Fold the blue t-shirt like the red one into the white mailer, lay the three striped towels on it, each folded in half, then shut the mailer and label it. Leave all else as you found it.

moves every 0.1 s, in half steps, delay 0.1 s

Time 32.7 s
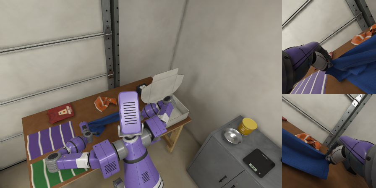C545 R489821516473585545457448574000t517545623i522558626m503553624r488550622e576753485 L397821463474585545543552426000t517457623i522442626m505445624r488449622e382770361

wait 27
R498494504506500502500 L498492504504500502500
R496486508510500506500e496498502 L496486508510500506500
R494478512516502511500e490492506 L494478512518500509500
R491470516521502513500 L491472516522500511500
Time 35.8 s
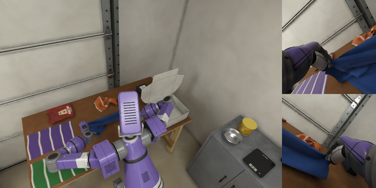C545 R488819518471582549459443571000t517545623i522558626m503553624r488550622e575753485 L397819464471582549541557429000t517457623i522442626m505444625r488449622e382771361

R489468518523500513500 L489468518523500513500
R491470518523500513500 L489468518523500515500e500504506
R489468518523500513500e486500507 L491468518523500515500e500502508
R489468518523500513500e478494509 L489468520523500513500
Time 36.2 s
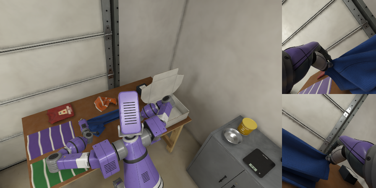C545 R486812522464570562465429561000t517545622i522558626m503553624r488550622e573754486 L394812468464570562535571439000t517457623i522442626m505444625r488449622e383772362

R489470520523500513500e476498509 L489472520523500513500
R487474521525500515500e480508509 L487474519525500515500
R487474523527500515500e476514509 L485472523527500517500
R487478523527500515500 L485476525527500515500
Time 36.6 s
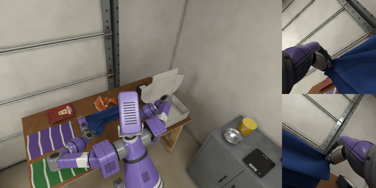C545 R483805526458554573473416547000t517546622i522558626m503553624r488550622e568755488 L391805473458554572527584453000t517457623i522442626m505444625r488449622e383774365

R485476525527500517500m502491495 L485478525527500515500
R485478527527500517500 L485478525529500517500
R485480527527500515500 L485478527529500517500
R485480525527500515500 L485480527527500515500
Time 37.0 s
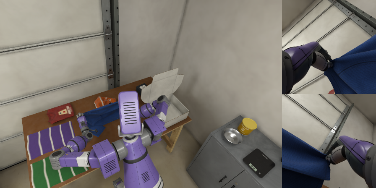C545 R480800532453534581483406529000t517546622i522558626m504553625r488550622e562759490 L388800478453534581517594471000t517457623i522442626m505444625r488449622e384778370

R487482521523500513500 L487484521521500513500
R491488516518500511500 L489486516518500511500
R496492508
hold
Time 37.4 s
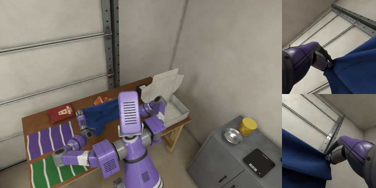C545 R477796536450517585491402515000t517546622i522558626m504553625r488550622e558762491 L386796483451517585508598485000t517457623i522442626m505444625r488449622e386781375

R500498500
hold
hold
hold
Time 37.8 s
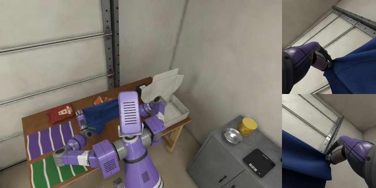C545 R477796536450517585492401515000t517546622i522558626m504553625r488550622e558762491 L386796483451517585508599485000t517457623i522442626m505444625r488449622e386781375

L500500500
hold
hold
hold
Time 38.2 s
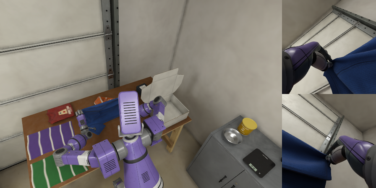C545 R477796536450517585492402515000t517546622i522558626m504553625r488550622e558762491 L386796483451517585508598485000t517457623i522442626m505444625r488449622e386781375

hold
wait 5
R502506498 L502506498
R502512494 L504512494
R504518488502500500500 L506518488e502506502
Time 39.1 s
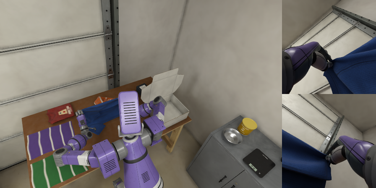C545 R478797536451517585492402515000t517546622i522558626m504553625r488550622e558762491 L386797482451517585509598485000t517457623i522442626m505444625r488449622e386782375

R507522486 L507524486e502506502
R509528486 L509526486
R508528488 L509528486500498500500
R508528488 L507528486
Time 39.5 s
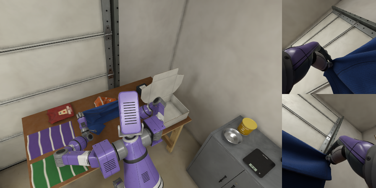C545 R479802533450517585492401514000t517546622i522558626m504553625r488550622e557766490 L388802479450517585509598485000t517457623i522442626m505444625r488449622e386783374

R509528486498500500500e488506502 L507528486
R507528486e480502503 L506528488
R504526488e480502503 L506528488498500498500
R506530490498500498500e476504503 L508530488
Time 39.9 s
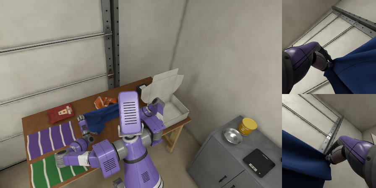C545 R481808530450517585492402515000t517546622i522558626m504553625r488550622e554767491 L389808477450518585509598485000t517457623i522442626m505444625r488449622e387786374

R506530488e476504503 L508528490
R506526490496500498500e480504501 L504528492498500498500
R504530492494502496500e480504501 L504530492494500496500
R502530496492502496500e482502501 L502528494492500496500
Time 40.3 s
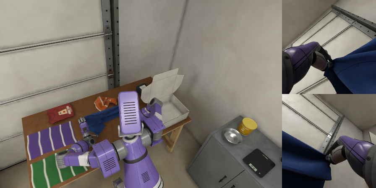C545 R482814528451521585490402518000t517546622i522558626m504553625r488550622e549768491 L390814475450521584511598482000t517457623i522442626m505444625r488449622e388788374

R502530496490500494500e486502501 L502530494490500496500
R502528496490500494500e488498502 L500530496490500494500
R502528496490500494500e490502500 L502530496488500494500
R502530496488500494500e488502500 L504530496488500494500
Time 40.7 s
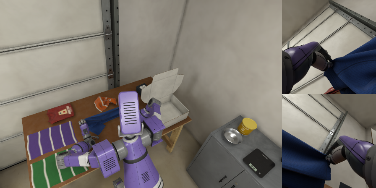C545 R482820527452528583486404524000t517546622i522558626m504553625r488550622e547768491 L391821474451529583515596475000t517457623i522442626m505444625r488449622e389789373

R504530496488500494500e492502500 L504528494490500494500
R504528492488500494500e494504500 L504528492490500494500
R506526488488500494500e498502500 L504524490488500494500
R509524486488500494500 L507524486488500494500
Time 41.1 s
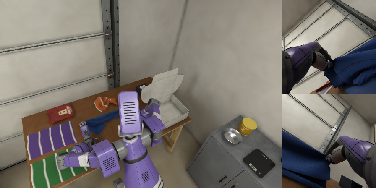C545 R483827526453537580481407532000t517546622i522558626m504553625r488550622e545768491 L392827472453537580519593468000t517457623i522442626m505444625r488449622e389789372

R509522484488500494500 L509522484488500494500
R509520482488500494500 L511522482488500494500
R511520482490500494500 L511520482488500494500
R513518481492500494500 L513518481490500496500
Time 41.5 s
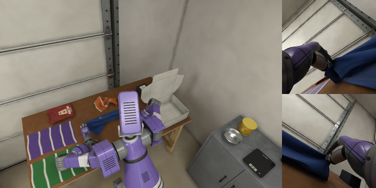C545 R485831522455545577477411539000t517546622i522558626m504553625r488550622e547768491 L394832469455546577523589460000t517457623i522442626m505444625r488449622e388789370

R515516479492500496500e500500500 L513514479492500496500
R515512477492500496500e498498500 L515512475494500496500
R513508475494500498500e500498500 L513510475494500496500
R515510475494500498500e502502500 L513510475
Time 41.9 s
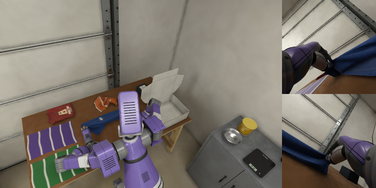C545 R488834517457550575475414544000t517546622i522558626m504553625r488550622e547768491 L397834464456551574526586456000t517457623i522442626m505444625r488449622e388789366

R515510475494500496500e500502500 L515510477496500498500
R511508480e498502500 L513508481496500498500
R507504486498500498500e498500500 L509504486496500498500
R504504492 L504504492
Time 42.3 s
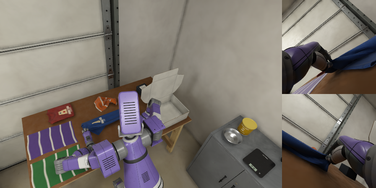C545 R491836513458553573473415546000t517546622i522558626m504553625r488550622e547769491 L399836460457554573527584454000t517457623i522442626m505444625r488449622e388789364

L500502496
hold
L500500500
hold
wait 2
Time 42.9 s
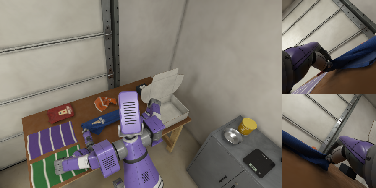C545 R491836512458554573473416546000t517546622i522558626m504553625r488550622e547769491 L399836459457554573527584454000t517457623i522442626m505444625r488449622e388789364

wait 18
R502502496498500500500 L502502496
R504504492 L504504492498500498500
R508506488496500498500e494500500 L509506486496500498500
R511506484496500498500e492500500 L511506484496500498500
R509508482496500498500e492502500 L511508482496500498500
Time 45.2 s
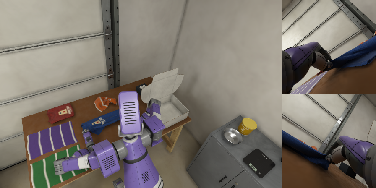C545 R492837511458555572472417548000t517546622i522558626m504553625r488550622e546768491 L401837457458555572528583452000t517457623i522442626m505444625r488449622e388789363

R509508482496500498500e492502500 L509508482496500498500
R509508482494500496500e496500500 L509508482494500498500
R511508482492500496500e502498500 L509508482494500496500
R511510484492500496500e508500500 L511508484492500496500
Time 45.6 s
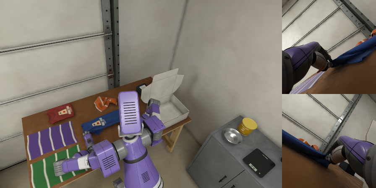C545 R494839507459559570470419551000t517546622i522558626m504553625r488550622e546769491 L403839453459559570530581449000t517457623i522442626m505444625r488449622e388789361

R511508484492500496500 L511508484492502496500
R508506488494500496500 L509508486494500496500e496492498
R506504490496500498500 L506506490496500496500
R502504496498500498500 L502502496
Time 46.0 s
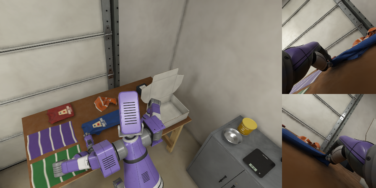C545 R496840504461563567468422554000t517546622i522558626m504553625r488550622e547768491 L405841450461563567532578446000t517457623i522442626m505444625r488449622e388788360

L500500498498500500500
hold
L500500500
hold
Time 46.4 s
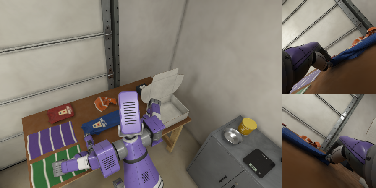C545 R496841503461564567468423555000t517546622i522558626m504553625r488550622e547769491 L405841450461564566532577445000t517457623i522442626m505444625r488449622e388788360

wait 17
R500500498
R502498498t502527485i497477490m500492496r500501500 L500498500t503471485i498522491m500509496r500499500
R502496498t500508496i498490496m500501499r499507500 L500496500t500490495i499509496m499501498r499493500
R502496498t498495501i498497499m500503501e514500499 L500494498t499503501i500502499m499499500r500493500
R502496496t497485502i498505499m500509501r500508499 L502496496t499513501i502494499m499492500r500489500
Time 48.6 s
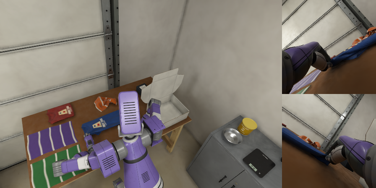C545 R497840503461564567468423555000t517544622i522558626m504555625r487555622e548768491 L405840450461564566532577445000t516458623i521442626m504443625r487444622e388787359

R504498492498500502500t498488502i499500499m500504501r500504500 L504496494t499510502i501498500m500497501r500496500
R507496484498500500500t498485501i499507499m500508500r500507500 L509496486t499514501i500492500m500493500r500493500
R513492479496500498500t500496500i499502500m500502500r500504501 L513492479496500498500t500505500i500498500m500498500r500497500
R515480473492498494500t500494500i500507500m500506500r500508500e536482499 L515482475490502496500t500507500i500493500m500493500r500492500
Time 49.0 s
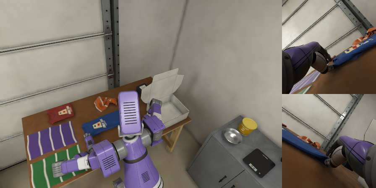C545 R498839500462565566467424556019t514529624i521563625m504563625r487562622e550768491 L407839447462565566533576444020t515472624i521436625m504436625r488436622e387786358

R515470473486494491500t500499500i500503501m500502500r500504500e558464496 L517470475484506491500t500501500i500498500m500498500r500497500
R509460478481490487500t500494500i500508500m500507500r500508500e574442491 L515460485478508489500t500506500i500493500m500493500r500493500
R503454486475488485500t500498500i500502500m500502500r500502500e577420485 L510454494475510487500t500502500i500498500m500498500r500498500
R496452490475486483500t500493500i500506500m500507500r500507500 L506454504473514487500t500507500i500493500m500493500r500493500
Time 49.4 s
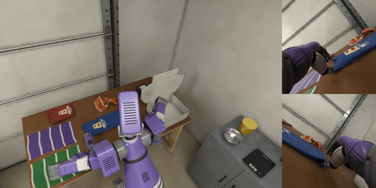C545 R500832495465576554458435564028t515525624i521569625m504568625r487569622e564757489 L410832443470576557535565432030t515476624i521431625m504431625r488430622e385778351

R492454492477484483500t500498500i500501500m500502500r500502500 L506454510474516489500t500502500i500498500m500498500r500498500
R486458495481482483500t500493500i500506500m500507500r500507500 L503458518474520491500t500505500i500494500m500494500r500495500
R484464501483478481500t500498500i500502500m500502500r500501500 L501460524476522493500t500502500i500498500m500498500r500498500
R480464503483476481500t500495500i500505500m500505500r500505500 L499462528476524495500t500504500i500496500m500496500r500496500
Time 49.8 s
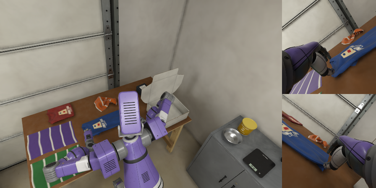C545 R498824494469587538442451565038t515520624i521573625m504574626r487574622e570738485 L411824446482587545528549417039t515480624i521426625m504426625r487426622e384768346

R480464503483478481500t500498500i500502500m500501500r500501500 L499466528476524495500r500498500
R480464501485478481500t500497500i500504500m500503500r500503500e503422468 L497464530476522495500t500503500i500497500m500497500r500497500
R482464501485476481500i500502500e507436464 L499466530476522495500
R480464501485476481500t501497500i500502500m500503500r500503500e503440466 L501464530476524495500t500502500r500498500
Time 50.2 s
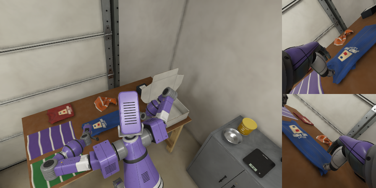C545 R494817493476594523426467559044t514518624i521577625m504576626r487577622e571722478 L411817452491594532515533407045t515483624i521423625m504423625r487423622e383762349

R480464501485476481500i500502500e489442470 L501466530476524495500t500502500i500498500m500498500r500498500
R478466501485476481500m500502500r500502500e477446473 L499466530476522495500
R478466501485478481500t500498500i500502500r500502500e469446473 L499468530476522495500t501502500
R482472501487482485500e467456479 L501474524480520495500r500499500e496468540
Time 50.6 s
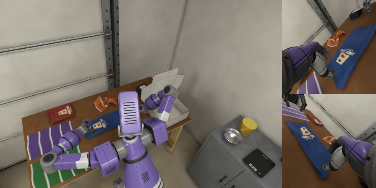C545 R491810493487599509414484548048t515515624i521578625m504579626r487579622e567711472 L411810458498599517499517401049t515485624i521421625m504421625r487421622e381756357

R488478500490486490500 L501480516486514497500
R494490500494492494500 L502488508492506500500
hold
L500500500500500500500
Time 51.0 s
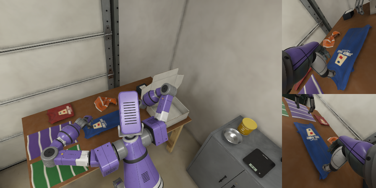C545 R489807493491600504410491543050t515514624i521579625m504579626r487580622e563706470 L412807460500600510493510401050t515486624i521421625m504421625r487420622e381752362

hold
hold
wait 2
R502498500500500502500
R504498502502500506500e528518503
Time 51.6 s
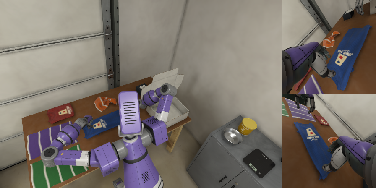C545 R489807493491599504410490543050t515514624i521579625m504579626r487580622e564706470 L412807460500599510493510401050t515486624i521421625m504421625r487420622e381752362

R506498502502498508500e544530506
R508500502502498508500e554538506
R510498502504498510500e562546505
R512498502504498512500e570556501
